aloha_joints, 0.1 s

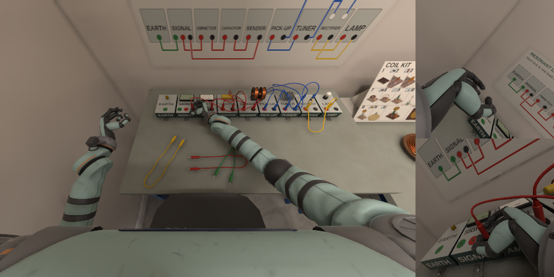R joints 39 5 -37 61 8 -9 102, 591 86 48, 24 93 -29, 97 -25 0, 11, tips 17 22 90, 15 55 91, 5 36 55. L joints -15 24 4 131 15 -23 112, 433 292 199, 76 -65 0, -65 -76 0, 11, tips 15 -23 90, 14 -57 91, 5 -37 62. Torso joints 285. Base. Head 0 55. Camera 105 2 577, 50 0 -86, 0 -100 0
[-0.257, 0.418, 0.070, 2.279, 0.267, -0.409, 1.951, 0.14, 0.015, -0.023, 0.090, 0.014, -0.057, 0.091, 0.005, -0.037, 0.062, 0.676, 0.094, -0.651, 1.066, 0.138, -0.157, 1.775, 0.14, 0.017, 0.022, 0.090, 0.015, 0.055, 0.091, 0.005, 0.036, 0.055, 0.285, 0.000, 0.000, 0.000, 0.001, 0.962]

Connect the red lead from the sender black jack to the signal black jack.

[-0.256, 0.418, 0.070, 2.278, 0.267, -0.409, 1.951, 0.14, 0.014, -0.023, 0.090, 0.014, -0.057, 0.091, 0.005, -0.037, 0.062, 0.678, 0.093, -0.651, 1.061, 0.139, -0.152, 1.776, 0.15, 0.015, 0.022, 0.090, 0.014, 0.057, 0.092, 0.005, 0.036, 0.061, 0.285, 0.000, 0.000, 0.000, 0.000, 0.960]
